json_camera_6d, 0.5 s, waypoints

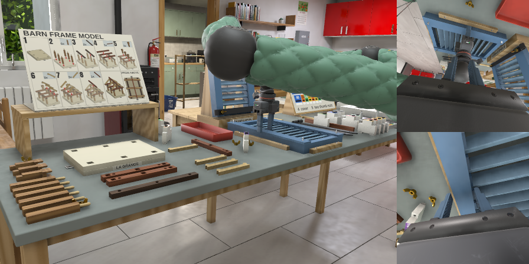R 281 -13 1432, -3 97 23, 80 -12 59, 51. L 201 -215 1299, 45 72 53, -60 -20 77, 27. Base. Camera 364, 3 -97 -23
{"right": {"position": [0.281, -0.013, 1.432], "rotation": [-0.599, -0.200, 0.775, 0.800, -0.117, 0.588], "gripper": 0.051}, "left": {"position": [0.201, -0.215, 1.299], "rotation": [-0.660, 0.668, -0.343, -0.602, -0.198, 0.774], "gripper": 0.027}, "base": [0.000, 0.000, 0.000]}

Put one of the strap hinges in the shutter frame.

{"right": {"position": [0.288, -0.043, 1.429], "rotation": [-0.601, -0.206, 0.772, 0.799, -0.120, 0.590], "gripper": 0.050}, "left": {"position": [0.201, -0.215, 1.299], "rotation": [-0.660, 0.669, -0.343, -0.602, -0.196, 0.774], "gripper": 0.027}, "base": [0.000, 0.000, 0.001]}
